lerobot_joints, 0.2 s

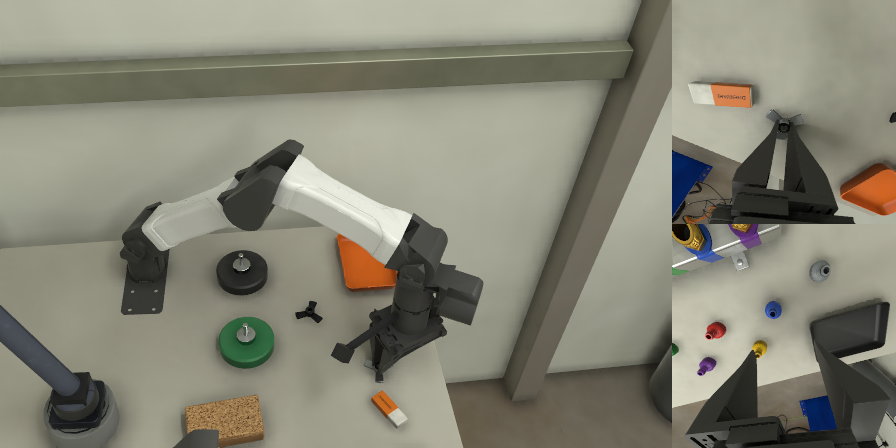R joints -1 26 71 84 88 0, 398 -297 127, -1 4 -100, 2 100 4, 75. L joints 26 51 55 74 90 52, 450 74 15, 0 0 -100, -44 90 0, 15. Camera 293 -583 1014, 8 69 -71, 100 -7 4
{"right_j1.pos": -0.8, "right_j2.pos": 25.9, "right_j3.pos": 71.5, "right_j4.pos": 83.6, "right_j5.pos": 87.5, "right_j6.pos": 0.5, "right_grip.pos": 100, "left_j1.pos": 25.7, "left_j2.pos": 51.0, "left_j3.pos": 55.3, "left_j4.pos": 73.8, "left_j5.pos": 90.0, "left_j6.pos": 51.9, "left_grip.pos": 20}

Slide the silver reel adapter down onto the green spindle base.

{"right_j1.pos": -0.8, "right_j2.pos": 25.9, "right_j3.pos": 71.5, "right_j4.pos": 83.6, "right_j5.pos": 87.5, "right_j6.pos": 0.5, "right_grip.pos": 100, "left_j1.pos": 25.7, "left_j2.pos": 50.9, "left_j3.pos": 52.5, "left_j4.pos": 77.1, "left_j5.pos": 90.0, "left_j6.pos": 51.9, "left_grip.pos": 6}
